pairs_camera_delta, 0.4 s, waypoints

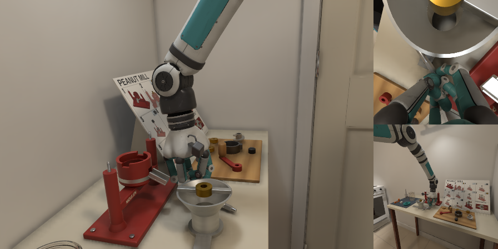R 20 150 594, 19 97 15, -75 5 66, 18, tips 0 30 94, 12 -2 143, -2 -7 128, 6 -12 112, -12 -2 142. Base. Camera 320, -6 -96 -27

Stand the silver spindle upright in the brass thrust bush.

position x=+10 y=-9 z=+13 rotation rx=-0.4 ry=-11.3 rz=-2.8 grip=+9 thumb thumb_x=+0 thumb_y=-2 thumb_z=+7 index index_x=-11 index_y=+1 index_z=-7 middle middle_x=-8 middle_y=-6 middle_z=-11 ring ring_x=+6 ring_y=-3 ring_z=-11 little little_x=+12 little_y=+0 little_z=-7 | base forward=-1 left=+1 turn_left=+0.0
